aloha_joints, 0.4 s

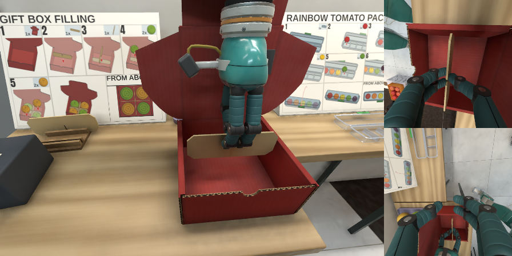R joints 92 63 -65 101 94 -90 -147, 496 -187 254, 9 5 -99, -90 -42 -10, 20, tips 0 -19 146, 12 18 147, -12 18 147. L joints 83 39 -73 100 -91 84 102, 400 35 101, -15 -8 -99, 89 42 -17, 0, tips 0 8 145, 12 -7 146, -12 -8 146. Torso joints 470. Base. Head 20 37. Camera 189 30 274, 75 27 -61, 34 -94 0
[1.456, 0.683, -1.276, 1.739, -1.594, 1.460, 1.780, 0.00, 0.000, 0.008, 0.145, 0.012, -0.007, 0.146, -0.012, -0.008, 0.146, 1.609, 1.106, -1.131, 1.762, 1.635, -1.575, -2.558, 0.16, 0.000, -0.019, 0.146, 0.012, 0.018, 0.147, -0.012, 0.018, 0.147, 0.470, 0.000, 0.000, 0.000, 0.350, 0.650]

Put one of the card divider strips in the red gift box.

[1.390, 0.650, -1.319, 1.692, -1.665, 1.396, 1.751, 0.00, 0.000, -0.004, 0.139, 0.012, 0.001, 0.142, -0.012, -0.001, 0.143, 1.609, 1.107, -1.131, 1.762, 1.635, -1.575, -2.558, 0.16, 0.000, -0.020, 0.145, 0.012, 0.018, 0.147, -0.012, 0.018, 0.147, 0.470, 0.000, 0.000, 0.000, 0.349, 0.648]
